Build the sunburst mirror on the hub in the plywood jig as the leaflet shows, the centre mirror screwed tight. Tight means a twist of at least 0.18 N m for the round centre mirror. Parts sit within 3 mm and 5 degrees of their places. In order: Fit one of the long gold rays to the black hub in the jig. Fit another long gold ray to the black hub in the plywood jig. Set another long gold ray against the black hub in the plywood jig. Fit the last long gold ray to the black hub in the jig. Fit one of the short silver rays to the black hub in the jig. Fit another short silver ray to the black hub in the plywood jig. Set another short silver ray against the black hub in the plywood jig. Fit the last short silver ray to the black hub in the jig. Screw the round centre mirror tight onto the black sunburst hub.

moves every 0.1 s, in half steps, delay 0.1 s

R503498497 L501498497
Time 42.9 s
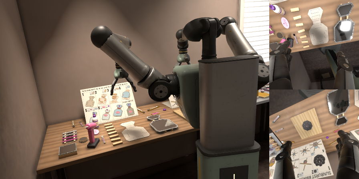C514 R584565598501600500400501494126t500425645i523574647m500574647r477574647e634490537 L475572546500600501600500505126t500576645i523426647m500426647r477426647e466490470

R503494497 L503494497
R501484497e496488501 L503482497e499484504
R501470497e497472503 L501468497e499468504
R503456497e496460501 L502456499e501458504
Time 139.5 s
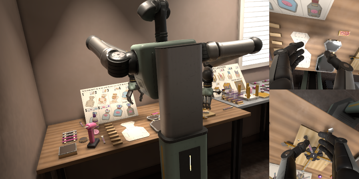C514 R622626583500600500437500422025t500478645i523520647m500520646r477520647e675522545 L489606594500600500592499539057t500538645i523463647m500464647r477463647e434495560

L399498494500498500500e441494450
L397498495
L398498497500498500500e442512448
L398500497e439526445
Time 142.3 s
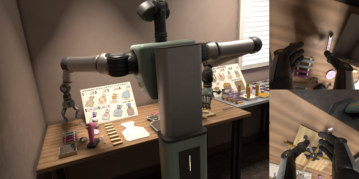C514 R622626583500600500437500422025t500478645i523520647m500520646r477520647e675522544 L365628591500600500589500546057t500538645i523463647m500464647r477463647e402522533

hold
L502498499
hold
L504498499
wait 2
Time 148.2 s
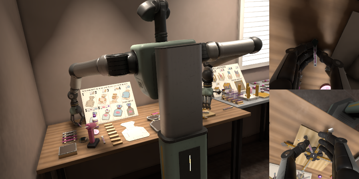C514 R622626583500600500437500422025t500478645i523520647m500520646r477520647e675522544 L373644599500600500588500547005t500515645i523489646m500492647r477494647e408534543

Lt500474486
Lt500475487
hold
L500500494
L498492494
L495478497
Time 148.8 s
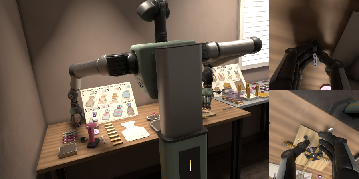C514 R622626583500600500437500422025t500478645i523520647m500520646r477520647e675522544 L373644599500600500588500547004t500514644i523489646m500492646r477494646e408534543

L484462508
L474450517
L474440517
L479428513
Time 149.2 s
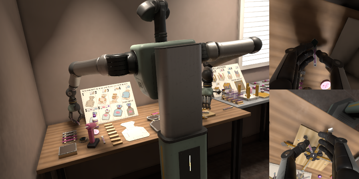C514 R622626583500600500437500422025t500478645i523520647m500520646r477520647e675522544 L369637600500600500588500547004t500513644i523489646m500492646r477494646e409531544

L489418504
L497410497
L500410487
L498414475
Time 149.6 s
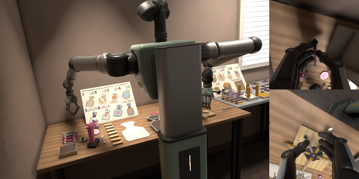C514 R622626583500600500437500422025t500478645i523520647m500520646r477520647e675522544 L366620603500600500588500547004t500513644i523489646m500492646r477494646e409521544

L497436448500498500500
L506460424500492500500
L542482429499478498500
L580492448499466498500
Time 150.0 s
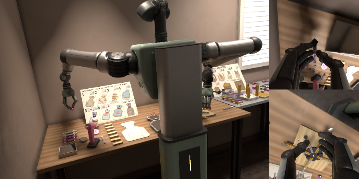C514 R622626583500600500437500422025t500478645i523520647m500520646r477520647e675522544 L366607595499600500588501548004t500513644i523489646m500492646r477494646e401510530

L602496470498460501500
L606496483498460501500
L608498489500458500500
L607500485499458498500
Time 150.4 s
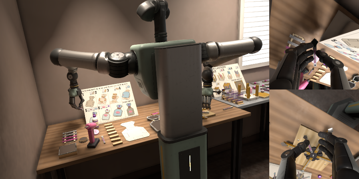C514 R622626583500600500437500422025t500478645i523520647m500520646r477520647e675522544 L386606585499600500570501571004t500513644i523489646m500492646r477494646e396509517

L604500484499458498500
L604500484499456498500
L607498485500456500500
L607498487500458500500
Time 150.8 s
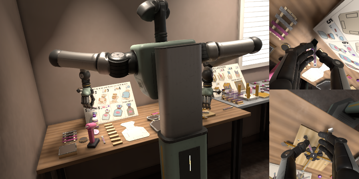C514 R622626583500600500437500422025t500478645i523520647m500520646r477520647e675522545 L406606583500600500548501588004t500513644i523489646m500492646r477494646e395511515

L606498488499458498500e510494530
L605500486499456498500e518480540
L605498486499456498500e522478547
L604498484499458498500e524488551
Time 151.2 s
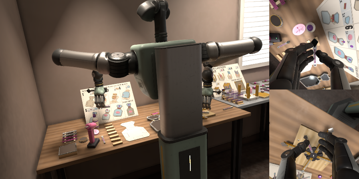C514 R622626583500600500437500422025t500478645i523520647m500520646r477520647e675522545 L432606580499600500514500599004t500513644i523489646m500492646r477494647e398509521

L604500484500458500500e525498557
L602500484500458500500e531498561
L603500486499456498500e544484568
L603498486499456498500e556474572
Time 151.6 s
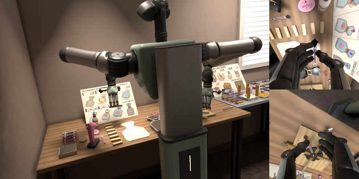C514 R622626583500600500437500422025t500478645i523520647m500520646r477520647e675522545 L455606578499600500483500598004t500513644i523489646m500492646r477494647e404507534

L605498486500458500500e562484576
L605498486500458500500e563496574
L603500486499456498500e568502570
L602500484501456497500
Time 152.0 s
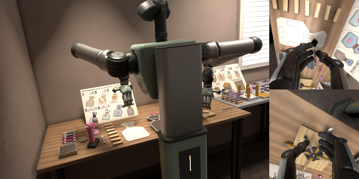C514 R622626583500600500437500422025t500478645i523520647m500520646r477520647e675522545 L478606575499600500453500588004t500513644i523489646m500492646r477494647e417504550

L603500486502458499500
L603504486500458500500
L603514486500458500500e600504559
L595528487499460498500e603500548
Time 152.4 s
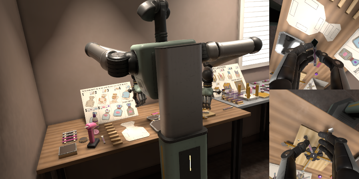C514 R622626583500600500437500422025t500478645i523520647m500520646r477520647e675522545 L501606573500600500428500569004t500513644i523489646m500492646r477494647e435505565

L576548489501468497500e585522539
L556564490501476497500
L532566494500484500500
L516558497500492500500
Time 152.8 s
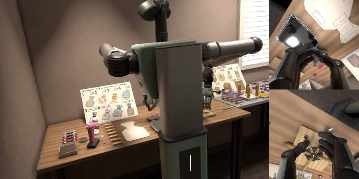C514 R622626583500600500437500422025t500478645i523520647m500520646r477520647e675522545 L519616571500600500413500549004t500513644i523489646m500492646r477494647e454510574

L506542498
L501524497
L499510496
hold
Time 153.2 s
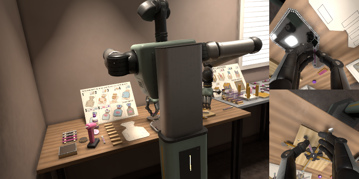C514 R622626583500600500437500422025t500478645i523520647m500520646r477520647e675522545 L521626571500600499411500546004t500513644i523489646m500492646r477494647e458518576

hold
Lt500476488m500514494r500515493
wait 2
L497498499
hold
L497498499
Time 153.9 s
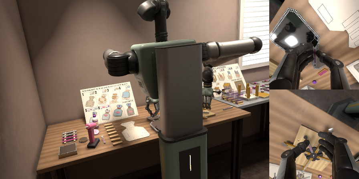C514 R622626583500600500437500422025t500478645i523520647m500520646r477520647e675522545 L521626571500600500411500546004t500513644i523489646m500492646r477494647e457518576

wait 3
B500498500
B499491500
B498481501
B497470501
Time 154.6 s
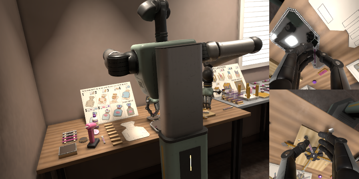C514 R622626583501600500437500422025t500478645i523520647m500520646r477520647e677522545 L521626571500600500411500546004t500513644i523489646m500492646r477494647e459518576

B495461501
B494453502
B494448502
B494444502
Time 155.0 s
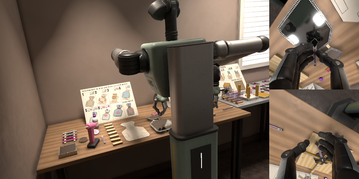C514 R638626587501600500437500422025t500478645i523520647m500520646r477520647e692522549 L537626574500600500411500546004t500513644i523489646m500492646r477494647e474518579

B494442502
B493440502
B493441502
B494443502
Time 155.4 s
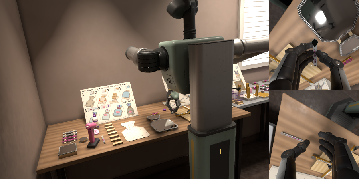C514 R659626592500600500438500422025t500478645i523520647m500520646r477520647e716522555 L559626579500600500411500546004t500513644i523489646m500492646r477494647e498518584

B495449502
B495455502
B495462502
B497472501
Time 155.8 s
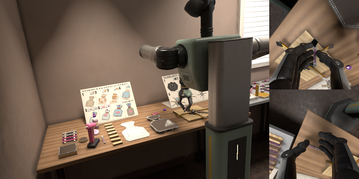C514 R683627598500600500438500421025t500478645i523520647m500520646r477520647e738522561 L582626584500600500411500545004t500513644i523489646m500492646r477494647e520518588

B498482500
B499491500
hold
hold
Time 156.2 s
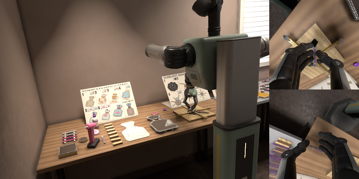C514 R693627600500600500439500421025t500478645i523520647m500520646r477520647e747522563 L592626586500600500411500545004t500513644i523489646m500492646r477494647e528518590

hold
hold
hold
hold
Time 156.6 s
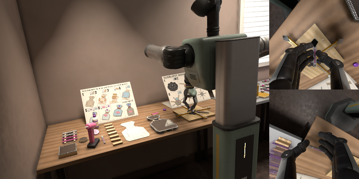C514 R692626600500600500439500421025t500478645i523520647m500520646r477520647e747522563 L592626586500600500411500545004t500513644i523489646m500492646r477494647e528518590

hold
R497498497
hold
R499498498
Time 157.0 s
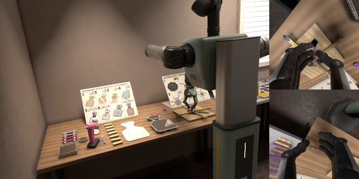C514 R693626600500600500439500421025t500478645i523520647m500520646r477520647e747522563 L592626586500600500411500545004t500513644i523489646m500492646r477494647e528518590

L501506497
L502516499i500511496m500514493r500516492
L500528500502498499500
L500534500
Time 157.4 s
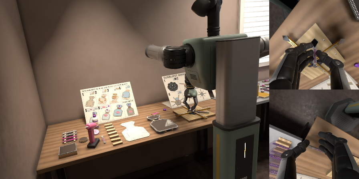C514 R693626600500600500439500421025t500478645i523520647m500520646r477520647e747522563 L592627586500600500411500545004t500513644i523489646m500492646r477494647e529519590

L500530500
L499522498
L499510498
hold
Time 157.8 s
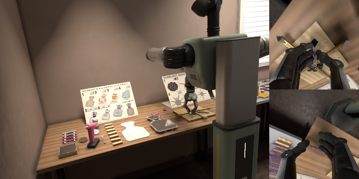C514 R693626600500600500439500421025t500478645i523520647m500520646r477520647e747522563 L592634587500600500410500544004t500513644i523489646m500492646r477494647e530524590

hold
hold
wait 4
L499502498500502500500
L499506498500506500500
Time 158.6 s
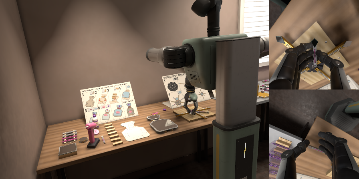C514 R693626600500600500439500421025t500478645i523520647m500520646r477520647e747522563 L592635587500600500410500544004t500513644i523489646m500492646r477494647e530525590

L501508497500512500500
L502510499502514499500
L502510499502510499500
L499510498
